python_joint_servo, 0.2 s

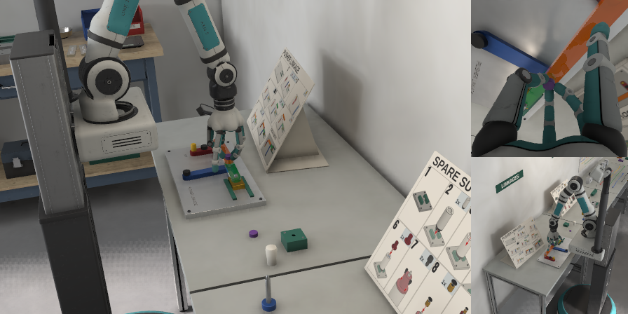R joints -7 19 142 1 19 26, 378 39 66, 0 0 -100, 94 -35 0, 16, tips 0 -16 145, 95 -31 143, 9 13 145, -10 13 146, -89 -29 145. Torso joints 749. Base. Camera 20 -1519 803, 21 88 -42, 96 -27 -7
arm.servo_j([-0.116, 0.330, 2.480, 0.010, 0.328, 0.459])
arm.gripper.move(0.016)
arm.move_thumb(0.000, -0.016, 0.145)
arm.move_index(0.095, -0.031, 0.143)
arm.move_middle(0.009, 0.013, 0.145)
arm.move_ring(-0.010, 0.013, 0.146)
arm.move_little(-0.089, -0.029, 0.145)
torso.move(0.749)
base.move(0.000, 0.000, 0.000)

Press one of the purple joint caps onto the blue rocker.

arm.servo_j([-0.118, 0.312, 2.484, -0.005, 0.342, 0.477])
arm.gripper.move(0.001)
arm.move_thumb(0.000, 0.002, 0.135)
arm.move_index(0.100, -0.033, 0.140)
arm.move_middle(-0.001, -0.001, 0.136)
arm.move_ring(-0.001, -0.001, 0.136)
arm.move_little(-0.090, -0.029, 0.145)
